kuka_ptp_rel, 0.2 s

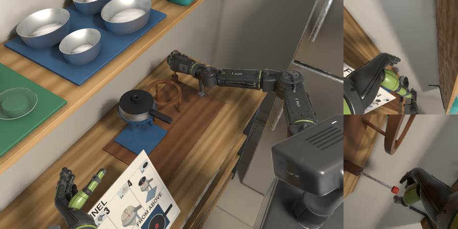R joints 75 72 -88 82 -9 -30 17, 629 -588 199, 54 -83 -17, 84 54 -1, 27, tips 15 18 124, 15 76 125, 6 43 74, -10 40 66, -21 39 59. L joints 46 48 -19 117 -109 52 -61, 528 138 385, 25 -96 11, -88 -18 43, 96, tips 15 12 123, 21 -106 124, 4 -106 125, -13 -107 122, -28 -104 102. Torso joints 424. Base. Camera 171 392 1060, 28 -59 -76, -89 -46 3

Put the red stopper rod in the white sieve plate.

R: PTP_REL {A1 1.54, A2 -1.39, A3 -2.48, A4 -4.44, A5 -2.10, A6 2.83, A7 3.10}
R: GRIP(21.5)
R: SET_thumb({thumb_x 0.1, thumb_y 3.2, thumb_z 0.0})
R: SET_index({index_x 0.0, index_y -3.6, index_z 0.0})
L: PTP_REL {A1 0.01, A2 0.04, A3 0.04, A4 0.08, A5 0.00, A6 0.03, A7 0.06}
